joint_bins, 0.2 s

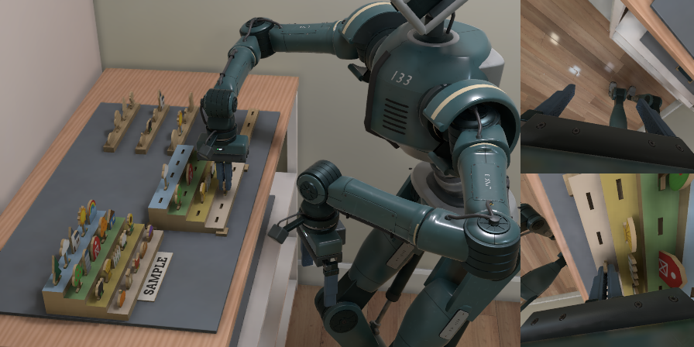R joints 74 50 -87 110 78 -85 -4, 421 -203 51, -1 1 -100, 90 -43 -1, 4. L joints 79 69 -79 124 -93 93 -126, 369 282 130, 0 0 -100, 0 -100 0, 110. Torso joints 369. Base. Camera 799 1442 1129, -23 -82 -53, -96 29 -2

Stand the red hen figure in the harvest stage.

127 128 128 127 127 129 127 1 128 128 128 128 128 128 128 255 128 128 128 128
